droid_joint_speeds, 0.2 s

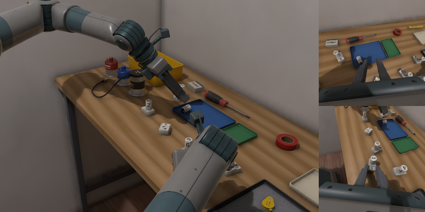R joints 70 -4 -73 65 -90 64 -41, 615 283 819, -12 64 -76, 98 19 0, 29. L joints 70 88 -74 120 -122 62 71, 581 552 898, 60 13 -79, 44 -88 19, 33. Torso joints 613. Camera 584 -402 1392, -7 87 -49, 100 8 1

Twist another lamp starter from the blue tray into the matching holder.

[-0.01, 0.00, -0.01, -0.01, -0.01, -0.01, -0.01, 0.85, 0.29, -0.23, -0.33, -0.23, -0.07, 0.53, 0.41, 0.75, 0.011]
